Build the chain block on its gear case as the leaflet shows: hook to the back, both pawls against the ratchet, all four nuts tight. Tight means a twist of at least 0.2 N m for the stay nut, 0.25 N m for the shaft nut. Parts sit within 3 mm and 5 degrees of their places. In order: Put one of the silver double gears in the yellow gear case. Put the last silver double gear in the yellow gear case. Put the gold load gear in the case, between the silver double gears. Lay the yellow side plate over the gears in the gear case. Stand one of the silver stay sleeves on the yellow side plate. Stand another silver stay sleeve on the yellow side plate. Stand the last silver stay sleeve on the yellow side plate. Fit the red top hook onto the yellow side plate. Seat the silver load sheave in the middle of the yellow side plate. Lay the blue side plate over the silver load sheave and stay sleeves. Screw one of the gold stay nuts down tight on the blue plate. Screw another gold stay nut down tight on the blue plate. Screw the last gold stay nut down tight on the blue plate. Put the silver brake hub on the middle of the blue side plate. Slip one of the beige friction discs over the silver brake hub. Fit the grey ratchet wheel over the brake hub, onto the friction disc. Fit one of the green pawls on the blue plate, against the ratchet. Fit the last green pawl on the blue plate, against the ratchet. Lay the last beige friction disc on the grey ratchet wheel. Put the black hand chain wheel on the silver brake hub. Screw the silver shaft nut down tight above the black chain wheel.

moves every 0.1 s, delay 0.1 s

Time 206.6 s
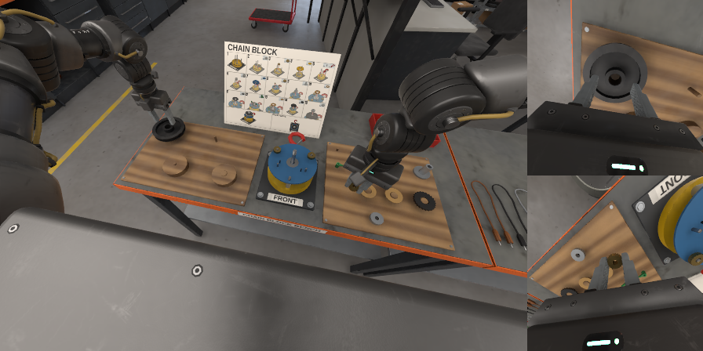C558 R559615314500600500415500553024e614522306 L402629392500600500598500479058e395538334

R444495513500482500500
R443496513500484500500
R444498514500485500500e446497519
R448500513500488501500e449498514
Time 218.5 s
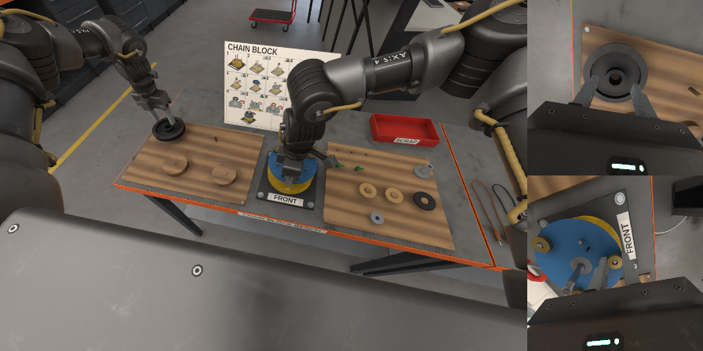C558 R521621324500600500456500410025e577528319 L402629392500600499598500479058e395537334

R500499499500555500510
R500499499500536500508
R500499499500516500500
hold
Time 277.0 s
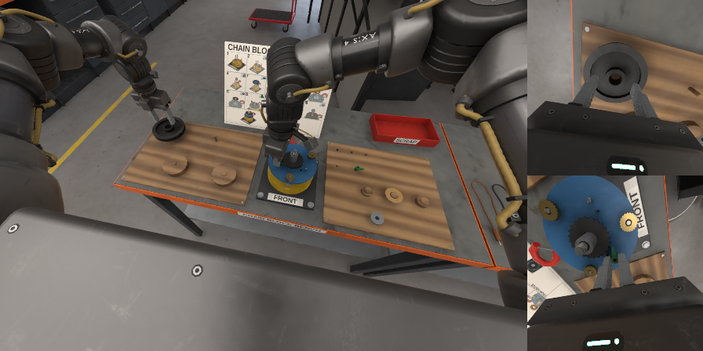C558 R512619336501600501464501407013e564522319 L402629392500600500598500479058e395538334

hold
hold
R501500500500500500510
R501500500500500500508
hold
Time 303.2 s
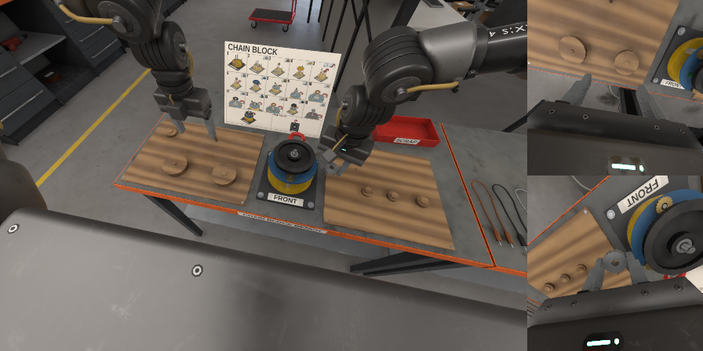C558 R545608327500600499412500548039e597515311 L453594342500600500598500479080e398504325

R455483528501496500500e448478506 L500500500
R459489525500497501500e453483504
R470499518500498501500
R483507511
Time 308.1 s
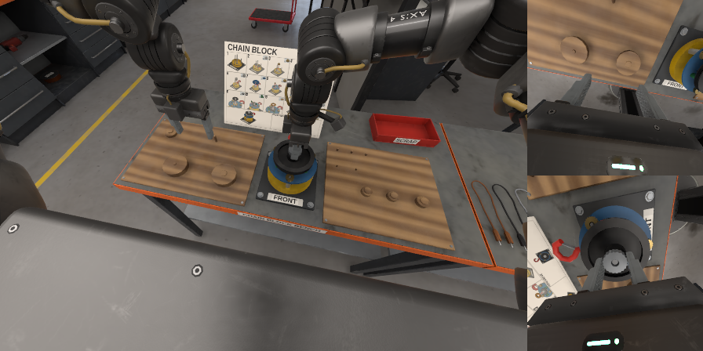C558 R524610340500600500466500406039e577519317 L453594342500600501598500479080e398504325

R500500500500559500500
R500500500500559500500e503508502
R500500500500555500510e500500500
R500500500500537500500
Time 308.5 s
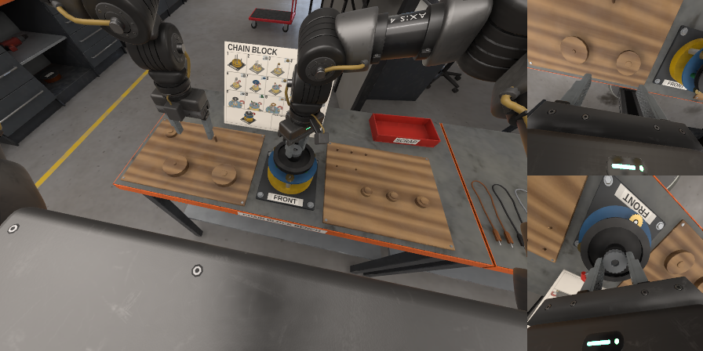C558 R524610340500600500413500451039e578520317 L453594342500600501598500479080e398504325

hold
hold
R500500500500499500500 L500500500
R500501499500492500500
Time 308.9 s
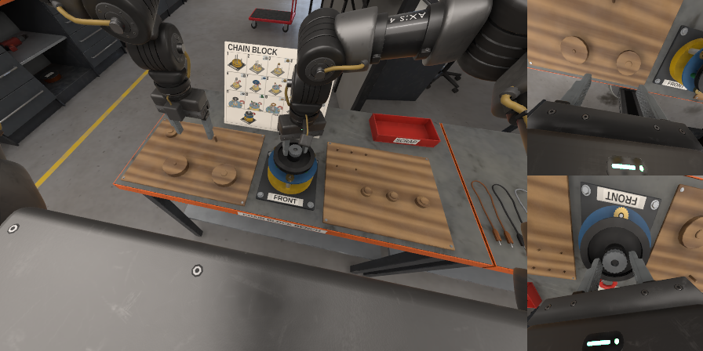C558 R524610340500600500402500481049e577520317 L453594342500600501598500479080e398504325

R500501499500482500500e498493498
R500501499500466500500
R500500500500452500500
R500500500500444500500
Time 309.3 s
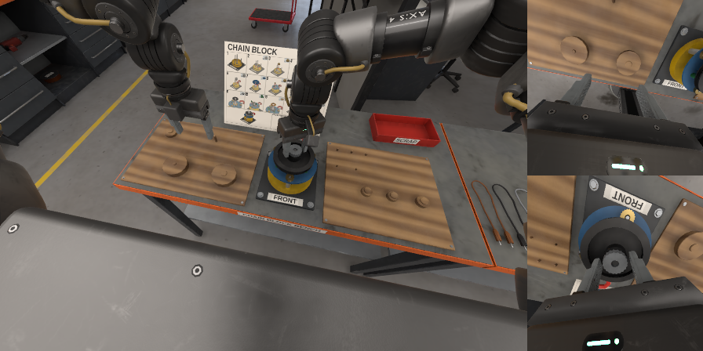C558 R524610340500600500413500451049e576517317 L453594342500600501598500479080e398504325

R500500500500441500500e494487496
R501500499500442500500
R500499500500442500500
R500499500500442500500e493487496
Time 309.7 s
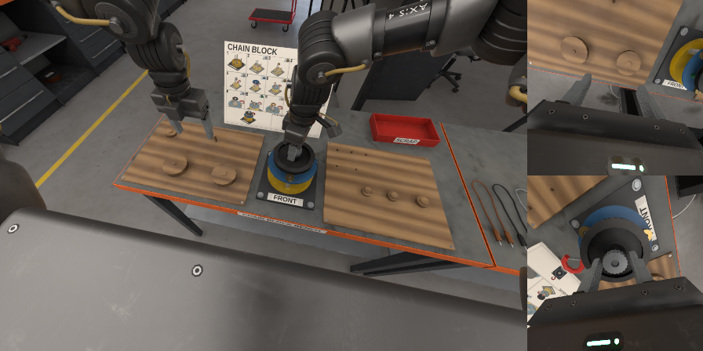C558 R524610340500600500466500406049e574513315 L453594342500600501598500479080e398504325

R500499500500441500500
R500500500500442500500
R500500500500442500500e492488495
R500500500500441500500
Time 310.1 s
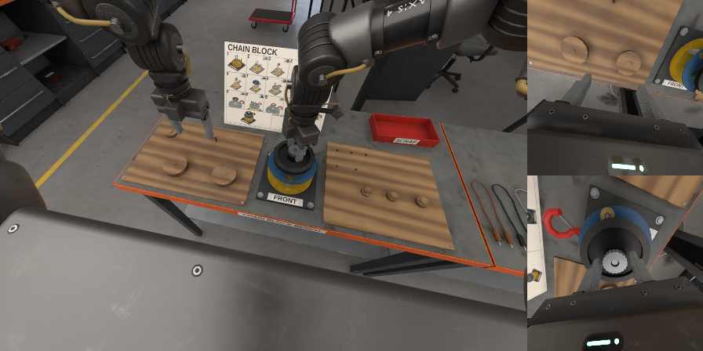C558 R524610340500600500552500415049e571508314 L453594342500600501598500479080e398504325

R501499500501442500500
R500500499500441501500e491488494
R501500500500441501500e496494497
R500500500500441500500
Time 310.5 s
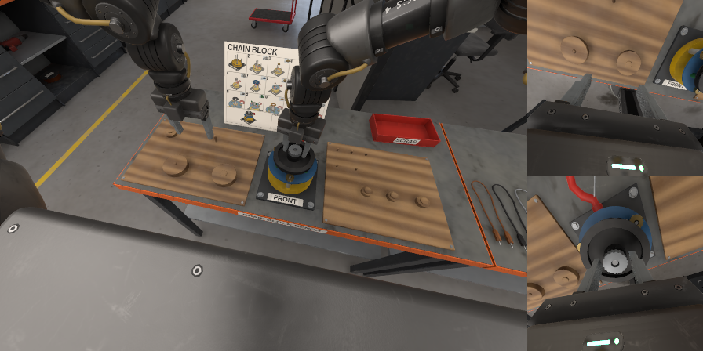C558 R524610340500600500595500469049e568504312 L453594342500600501598500479080e398504325

R500500500500441500500e500499500
R500500500500442500500
R500500500500442500500e502501500
R500499500500442500500
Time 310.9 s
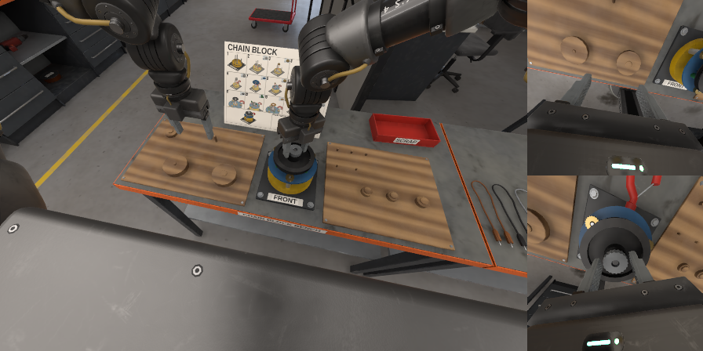C558 R524610340500600500588500547049e567503311 L453594342500600501598500479080e398504325

R500500499500442500500e503502501
R500500500500442500500
R500500500500441501500e503502501
R501500500500442500500e501500500
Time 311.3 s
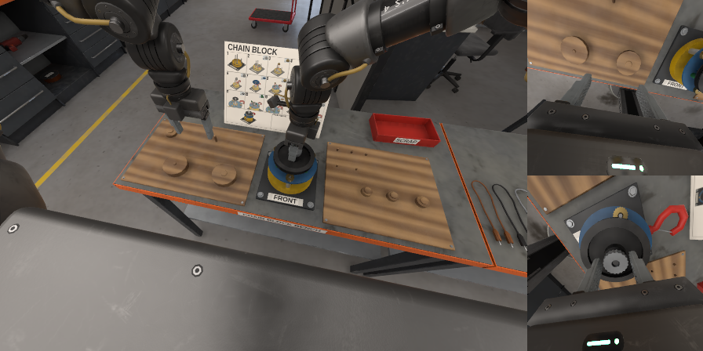C558 R524610340500600500517500599049e567503311 L453594342500600501598500479080e398504325

R500500500500442500500e502502501
R500500500500442500500
R500500500500441500500
R500499499500442500500
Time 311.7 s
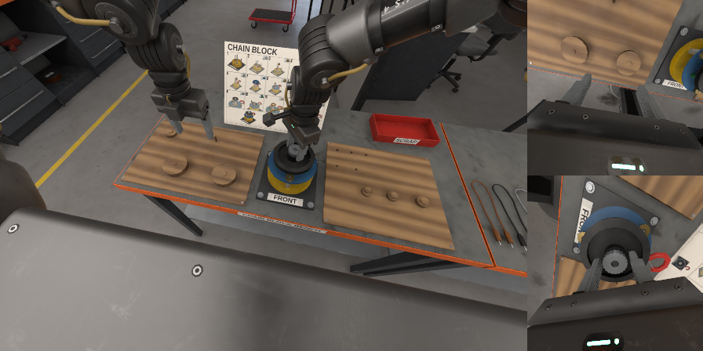C558 R524610340500600500441500581049e566502311 L453594342500600501598500479080e398504325

R500499499500445500485
R500499500500463500500
R500500500500483500500
R500500500
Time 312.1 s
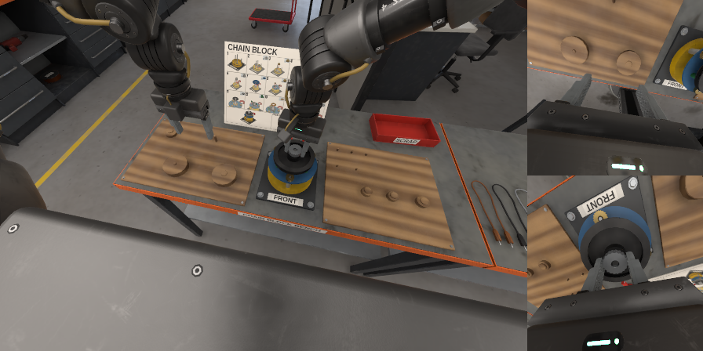C558 R524610340500600500406500533039e564499309 L453594342500600501598500479080e398504325

hold
R500500500500500500494
hold
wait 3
R500500500500522500500
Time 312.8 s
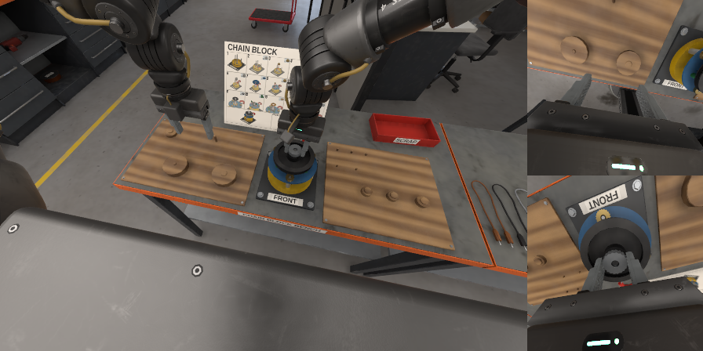C558 R524610340500600500404500529039e563499309 L453594342500600501598500479080e398504325

R500500500500545500500
R500500500500557500500
R500500500500558501500
R500500500500559501500
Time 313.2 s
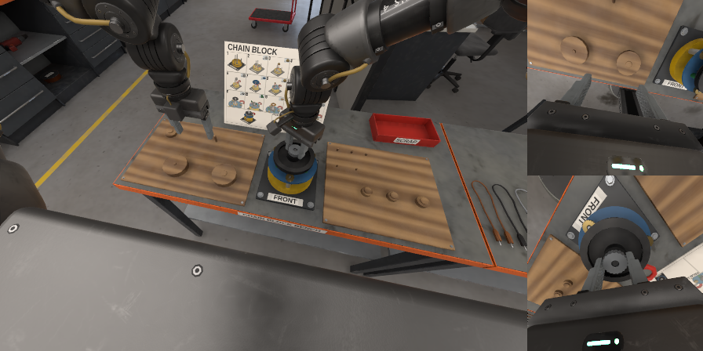C558 R524610340500600500444500583039e568503311 L453594342500600501598500479080e398504325

R500500500500559500500
R500500500500558500500
R500500500500558500500
R500500500500558500500e508510504
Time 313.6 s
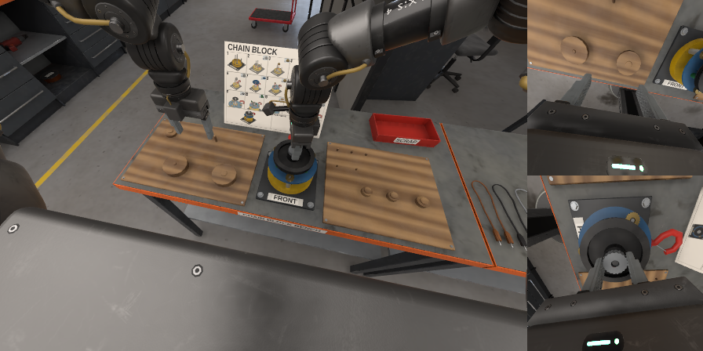C558 R524610340500600500511500599039e571507313 L453594342500600501598500479080e398504325

R500500500500559500500
R500500499500558500500
R500500499500558500500
R500500499500558500500
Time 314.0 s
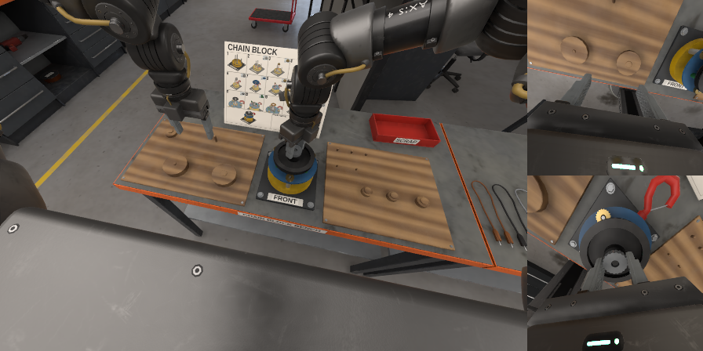C558 R524610340500600500579500561039e574512315 L453594342500600501598500479080e398504325

R500500499500559500500e505510503
R500499499500559500500
R500499499500559500500
R500499499500558500500
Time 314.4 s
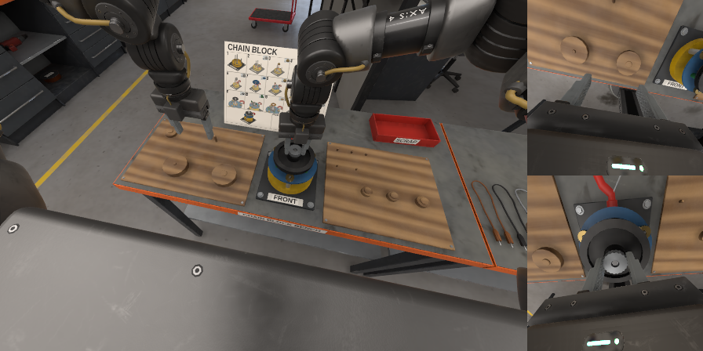C558 R524610340500600500597500475039e577518317 L453594342500600501598500479080e398504325

R500499499500558500500e501504501
R500499499500558500500e500500500
R500499499500559500500e500500500
R500499499500559500500e500497499
